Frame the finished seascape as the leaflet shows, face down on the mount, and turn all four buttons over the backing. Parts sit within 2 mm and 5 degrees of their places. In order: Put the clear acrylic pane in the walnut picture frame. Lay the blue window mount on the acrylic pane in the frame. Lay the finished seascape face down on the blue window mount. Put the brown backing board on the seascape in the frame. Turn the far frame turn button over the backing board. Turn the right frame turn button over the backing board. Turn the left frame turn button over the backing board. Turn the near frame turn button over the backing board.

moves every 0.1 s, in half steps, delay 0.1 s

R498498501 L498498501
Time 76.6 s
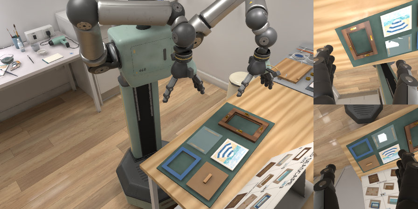C539 R515640437499600500590500543126t500425645i523574647m500574647r477574647e439559435 L595660465499600501410500457126t500576645i523426647m500426647r477426647e597569538

R498494501 L498492501
R498480501e502482501 L498478501e499482496
R496462501e501466498 L496462501e499464496
R496452501e502458501 L496452501e499456496
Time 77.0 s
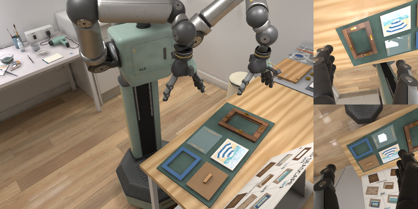C539 R515637437499600501590500543126t500425645i523574647m500574647r477574647e439557436 L595656465499600501410500457126t500576645i523426647m500426647r477426647e597568538

R495452503e501458502 L498452501e497458497
R498458501e502460501 L498456501e499460496
R498470501e504464493 L498470501e504464493
R498486501e504482493 L498486501
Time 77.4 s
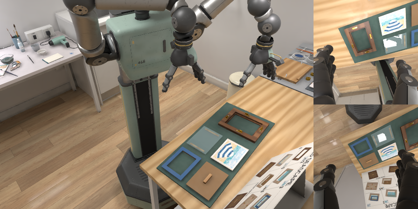C539 R515627437499600500590500543126t500425645i523574647m500574647r477574647e439548436 L595647465499600501410500457126t500576645i523426647m500426647r477426647e597558538

Re503496497
hold
hold
hold
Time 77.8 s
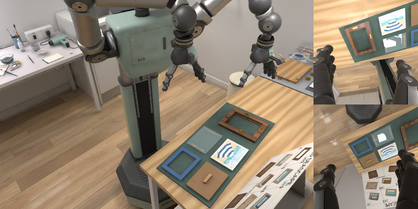C539 R515627437499600501590500543126t500425645i523574647m500574647r477574647e439545435 L595646465499600501410500457126t500576645i523426647m500426647r477426647e597555538

B499496502
B498485507
L494498500 B496470515
B494457522
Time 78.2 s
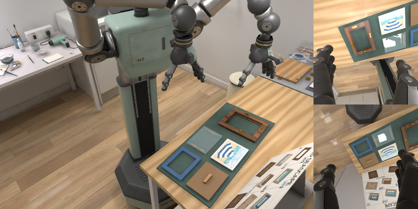C539 R514627437499600500590501544126t500425645i523574647m500574647r477574647e437545434 L593647466499600501410499456126t500576645i523426647m500426647r477426647e595555539

B492448526
B492446526
B493449525
B494457522
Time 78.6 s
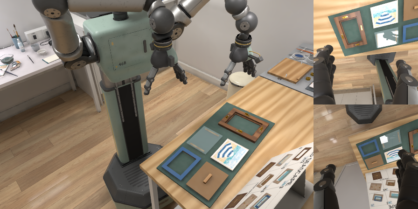C539 R496626433500600501586500551126t500425645i523574647m500574647r477574647e423545425 L573645468500600501414500449126t500576645i523426647m500426647r477426647e573555541

R512502503 B496469517
B498485508
hold
hold
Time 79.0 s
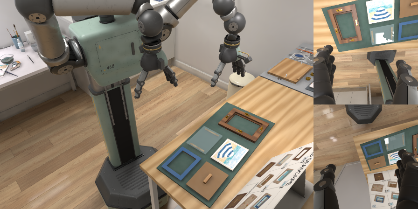C539 R489627430500600501584500555126t500425645i523574647m500574647r477574647e415545419 L565646468500600501416500445126t500576645i523426647m500426647r477426647e559556542

hold
hold
hold
hold
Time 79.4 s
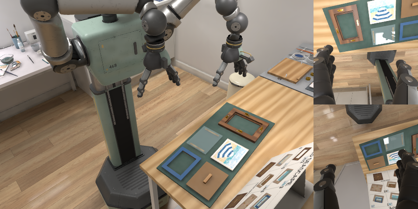C539 R491627431499600500584501555126t500425645i523574647m500574647r477574647e416545419 L567646470499600501416499445126t500576645i523426647m500426647r477426647e559556542

hold
hold
hold
hold
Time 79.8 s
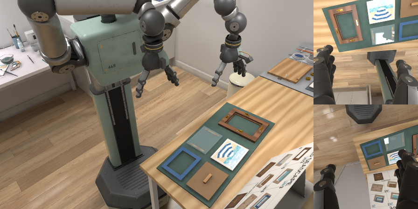C539 R491627431499600500584500555126t500425645i523574647m500574647r477574647e415545419 L566646469499600501416500446126t500576645i523426647m500426647r477426647e559556542

L498504506t500496500i500504500m500504500r500504500
L499512510500498500500t500495500i500505500m500505500r500505500
L504526520500494500500t500495500i500505500m500505500r500505500
L512540529500492500500t500496500i500504500m500504500r500504500
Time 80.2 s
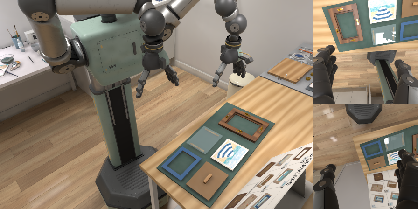C539 R490627431499600500584500555126t500425645i523574647m500574647r477574647e415545419 L567648471499600501417500445124t500572645i523430647m500430647r477430647e560556543

L518552539500490500500t500498501i500501500m500501500r500501500
L523564549501488498500t500490502i500505501m500505501r500505501
L527580558499486498500t500499500i500501500m500501500r500501500
L529588563498484499500t500496501i500503501m500503501r500503501
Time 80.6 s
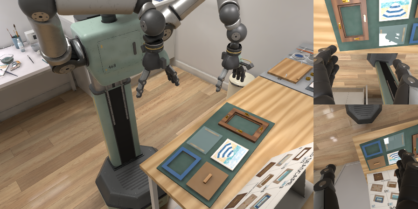C539 R491627431499600500584500555126t500425645i523574647m500574647r477574647e415545419 L572662480499600501422500438115t500567646i523434647m500434647r477434647e564564549

L530594567500482500500t500491502i500506501m500506501r500506501
L532594568501482498500t500501500i500499500m500499500r500499500e523580549
L531594565501482498500t500503498i500498499m500498499r500498499
L527590562501480498500
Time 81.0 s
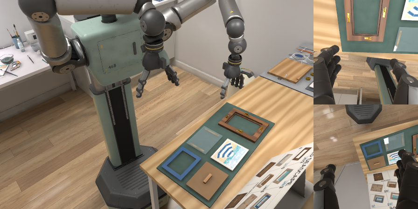C539 R491627431499600500584500555126t500425645i523574647m500574647r477574647e415545419 L579683494499600500430499428109t500563647i523437648m500437648r477437648e570580560

L519580549501476498500
L508568529501472498500
L496552507501464498500
L483540489501458498500
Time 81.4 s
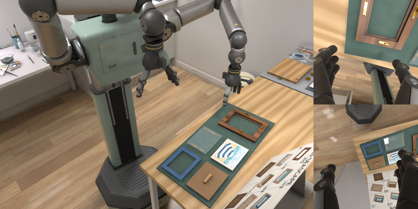C539 R491627431499600500584500555126t500425645i523574647m500574647r477574647e415545419 L582701503499600501446500416116t500567645i523434647m500434647r477434647e572594568

L472524469500452500500
L461514449500446500500
L451504433500440500500
L444498427500440500500
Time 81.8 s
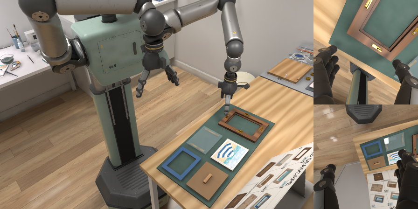C539 R491627431499600500584501555126t500425645i523574647m500574647r477574647e415545419 L576706495500600501482501402116t500568645i523434647m500434647r477434647e575593557

L445498425499438502500
L444498427499436502500
L446496428499438502500
L446496428500440500500
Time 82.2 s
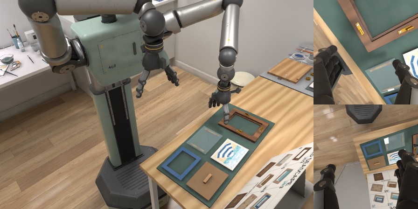C539 R491627431499600500584501555126t500425645i523574647m500574647r477574647e415545419 L565706478499600502529502404116t500568645i523434647m500434647r477434647e577587536

L452498436502444501500e496502424
L458498444499452502500
L467496457499462502500
L474496467500470500500
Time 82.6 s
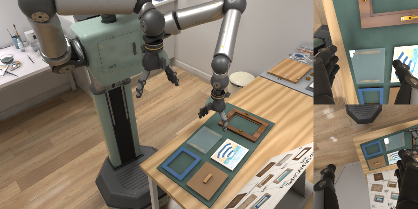C539 R491627431499600500584500555126t500425645i523574647m500574647r477574647e415545419 L555706464498600502564503423116t500568645i523434647m500434647r477434647e576587519

L482498478500480500500
L488498486500488500500
L493498494500494500500
hold
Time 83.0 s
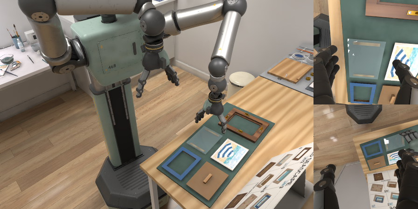C539 R491627431499600500584500555126t500425645i523574647m500574647r477574647e415545419 L552705460498600502574503433116t500568645i523434647m500434647r477434647e574587513

hold
hold
hold
L496496501
hold
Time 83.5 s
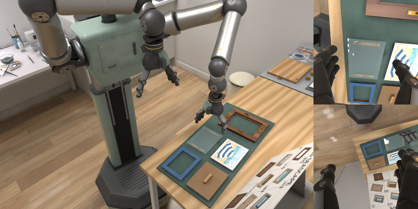C539 R491627431499600500584500555126t500425645i523574647m500574647r477574647e415545419 L552706460498600502574503433116t500568645i523434647m500434647r477434647e574587513

L496496501
hold
hold
hold
L498506501
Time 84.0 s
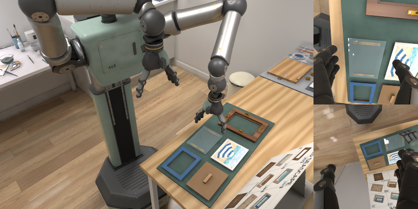C539 R491627431499600500584500555126t500425645i523574647m500574647r477574647e415545419 L552705460498600502574503433116t500568645i523434647m500434647r477434647e574586513

L498516501
L498528501
L496536501
L496544501501500498500
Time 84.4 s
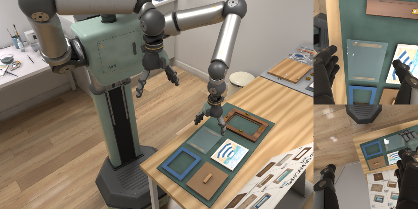C539 R491627431499600500584500555126t500425645i523574647m500574647r477574647e415545419 L552710460498600502574503433116t500568645i523434647m500434647r477434647e574588511

L496546501e489508459
L498538501e482492455
L498526501e484490464
L498518501500502500500e490498476
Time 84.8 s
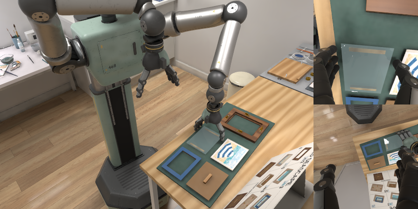C539 R491627431499600500584500555126t500425645i523574647m500574647r477574647e415545419 L552719460499600503574503433116t500568645i523434647m500434647r477434647e573590504

L498510501t500497500i500501500m500501500r500501500e494504484
Lt500493500i500505500m500505500r500505500e498504493
hold
Lt500494501i500504500m500504500r500505500
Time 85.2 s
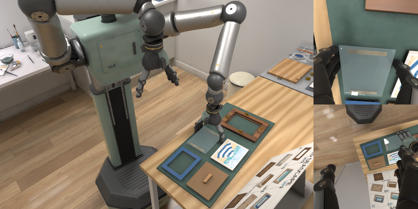C539 R491627431499600500584500555126t500425645i523574647m500574647r477574647e415545419 L552721460499600502574502432113t500567644i523437647m500437647r477437647e571589501

Li500504500m500504500r500504500
Lt500494501i500504500m500505500r500505500
Li500505500r500505500
Lt500498501i500505500m500505500r500505500
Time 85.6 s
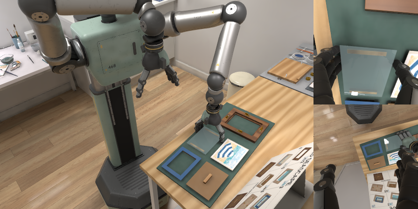C539 R491627431499600500584500555126t500425645i523574647m500574647r477574647e415545419 L552721460499600502573502432108t500566644i523441647m500441647r477441647e571589501

Lt500496501i500501500m500501500r500501500
L498502501t500492502i500501500m500502500r500502500
Lt500488503i500502501m500503501r500503501
Li500503501
Lt500487502i500505501m500506501r500506501
L497498503t500488502
L497492503
L497478503502498501500
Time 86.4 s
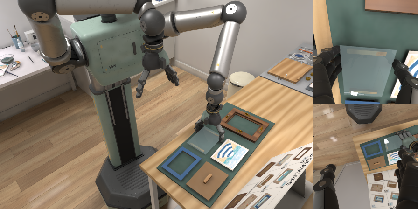C539 R491627431499600500584500555126t500425645i523574647m500574647r477574647e415545419 L552721460499600502573502432106t500565645i523442647m500442647r477442647e571589501

L501464502500494500500
L511460505502486501500
L524462511504474501500
L539472518504458499500
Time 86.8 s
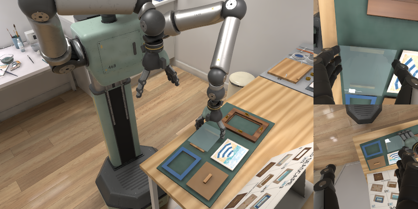C539 R491627431499600500584500555126t500425645i523574647m500574647r477574647e415545419 L553715461499600503577503436106t500565645i523442647m500442647r477441647e571585504

L550482521504446499500
L555490525506440500500
L557492525506438500500
L557492525506438500500
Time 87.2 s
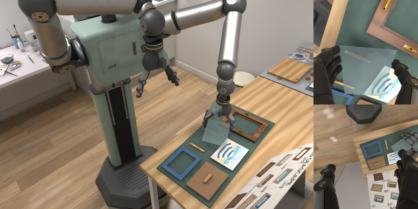C539 R491627431499600500584500555126t500425645i523574647m500574647r477574647e415545419 L563711465497600506595505470106t500565645i523442647m500442647r477441647e574585513

L555492525506438500500
L557492525506438500500
L557492525506438500500
L557492527506438500500
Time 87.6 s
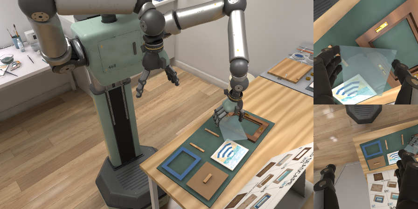C539 R491627431499600500584500555126t500425645i523574647m500574647r477574647e415545419 L577710471493599508598505518106t500565645i523442647m500442647r477442647e576587521

L555492527506438500500
L549494523506444500500e503506511
L544494519506452500500e500500500
L531494514504466499500e501502498
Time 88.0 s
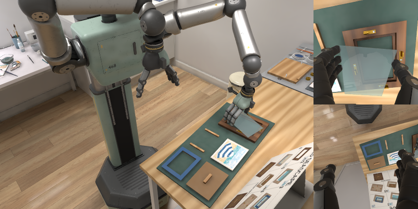C539 R491627431499600500584500555126t500425645i523574647m500574647r477574647e415545419 L589709477489599509580504560106t500565645i523442647m500442647r477441647e577589526

L518494510502480499500e502506501
L507496506500490500500e501504502
L499498502
hold
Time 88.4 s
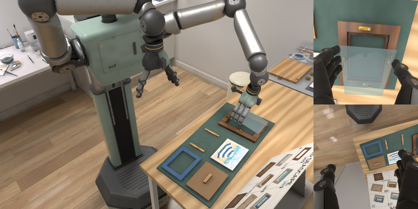C539 R491627431499600500584500555126t500425645i523574647m500574647r477574647e415545419 L594708479487599509567502574106t500565645i523442647m500442647r477441647e578590527

hold
L489500507500500500500
L481504515499500504500
L475508522496500505500
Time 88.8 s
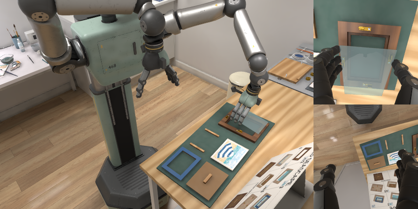C539 R491627431499600500584500555126t500425645i523574647m500574647r477574647e415545419 L593708479487599509567503574106t500565645i523442647m500442647r477441647e578590527

L477512520496500507500
L483518516496500505500
L489520507497500503500
L495516503
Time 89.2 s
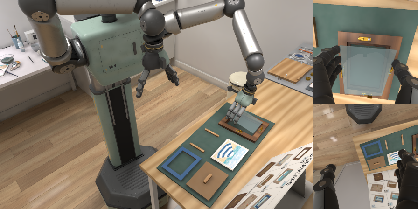C539 R491627431499600500584500555126t500425645i523574647m500574647r477574647e415545419 L589712483482598506567508574106t500565645i523442647m500442647r477441647e579592532

L499510502e500500487
L501506502e498494485
L501500502e498494485
L499500502503500497500e498494485
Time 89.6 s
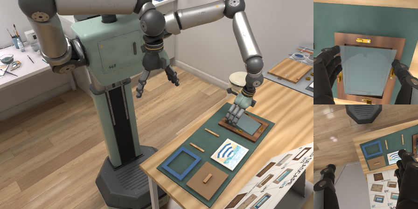C539 R491627431499600500584500555126t500425645i523574647m500574647r477574647e415545419 L589715484481598506567509574106t500565645i523442647m500442647r477441647e579592531

L498502501506500493500e498496479
L496504499507500492500
L497504497506500493500
L497500495506500495500
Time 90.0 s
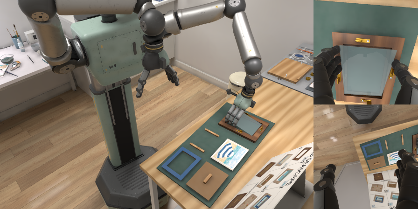C539 R491627431499600500584500555126t500425645i523574647m500574647r477574647e415545419 L589716484485598509567503574106t500565645i523442647m500442647r477441647e578591528

L499498496
L501498496
Lt500492501m500505500r500505500
L498496499t500497500i500502500m500502500r500502500
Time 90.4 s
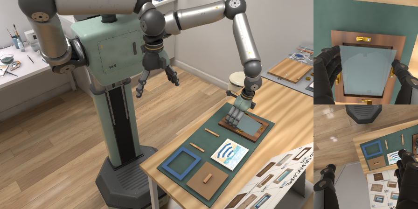C539 R491627431499600500584500555126t500425645i523574647m500574647r477574647e415545419 L590716483487598511567500574106t500565645i523442647m500442647r477441647e578591524

Lt500501500i500499500m500499500r500499500
L498498499
Lt500501500i500499500m500499500r500499500
Li500499500m500499500r500499500
Lt500503500i500497500m500497500r500497500
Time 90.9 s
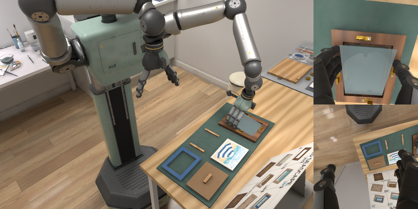C539 R491627431499600500584500555126t500425645i523574647m500574647r477574647e415545419 L590716482487598511567500574109t500567644i523440647m500440646r477440646e578591524

Lt500506500i500493500m500492500r500492500
Lt500505501i500492500m500492500r500492500
Lt500502501
Lt500499501
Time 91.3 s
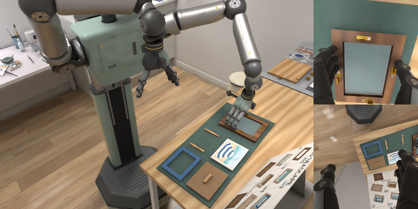C539 R491627431499600500584500555126t500425645i523574647m500574647r477574647e415545419 L590716482487598511567500574122t500572644i523433647m500433646r477433646e578591524

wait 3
L498492501
L498486501
L498476501499500498500
L498466501497500495500t500497500i500502500m500502500r500502500
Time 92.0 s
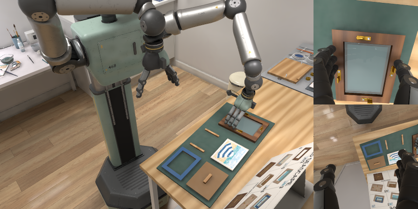C539 R491627431499600500584500555126t500425645i523574647m500574647r477574647e415545419 L590715482487598511567500574122t500571645i523432647m500431646r477431646e578591525

L498454501494500492500t500496501m500502501r500502501
L497446503491500489500t500498500i500501500m500502500r500502500
L495450503489500486500t500498500i500501500r500502500
L495460503489498488500t500495502i500502501m500503501r500503501
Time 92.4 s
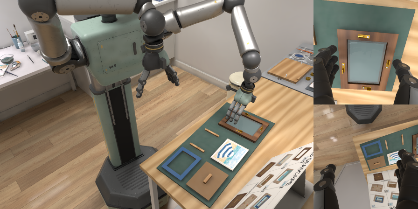C539 R491627431499600500584500555126t500425645i523574647m500574647r477574647e415545419 L590706482493599507567500574117t500568645i523433647m500433647r477433647e577586533

L498472501492500491500t500500499i500500499m500499500r500499500
L498484501495500494500i500499500m500499500r500499500
L498492501t500502499i500499500
L498496499499500498500
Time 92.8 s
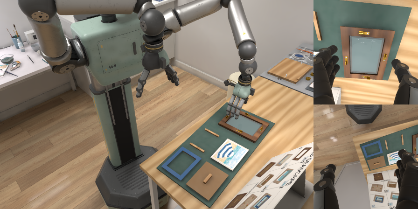C539 R491627431499600500584500555126t500425645i523574647m500574647r477574647e415545419 L590700483499600500567500574115t500566645i523434647m500434647r477434647e576584541

hold
hold
B500500499
B500497492
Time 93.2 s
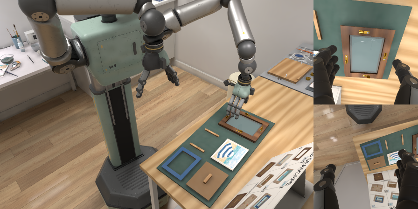C539 R491627431499600500584500555126t500425645i523574647m500574647r477574647e415545419 L590700482500600500567500574117t500568645i523433647m500433647r477434647e576584542

B501491480
L494496498 B501485466
B501480453
B501476442
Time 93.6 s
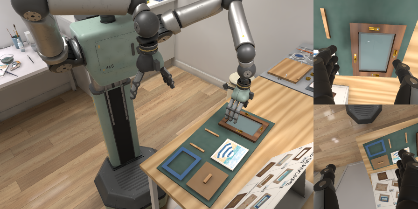C539 R484627426499600500587501550126t500425645i523574647m500574647r477574647e407545418 L585700472500600499571500570117t500568645i523433647m500433647r477434647e574584531

B501473435
B500470430
B500470429
L499496504500500500500 B500471429
